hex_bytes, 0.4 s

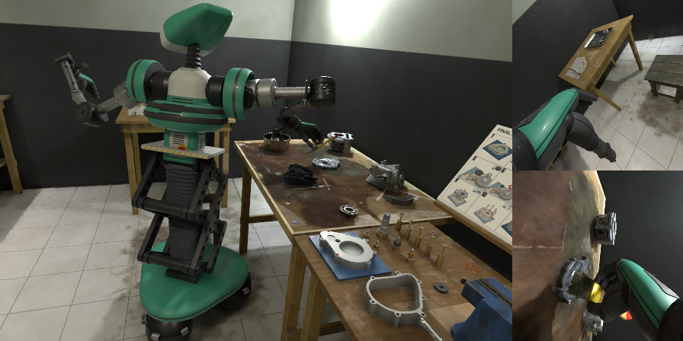R 318 480 1464, 60 67 -43, 59 0 81, 37, tips 14 20 124, 20 71 125, 4 72 126, -13 66 122, -28 68 109. L -847 354 1665, 0 100 0, -27 0 -96, 96, tips 15 12 123, 21 -106 124, 4 -106 125, -13 -107 122, -28 -104 102. Base. Camera 581, 2 39 92, 100 -6 0

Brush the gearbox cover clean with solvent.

83A7EF885800800800C4E800800800800800800800800800800800800800800800800800800800800800000800800800800800800800800800800800800800800800800800800
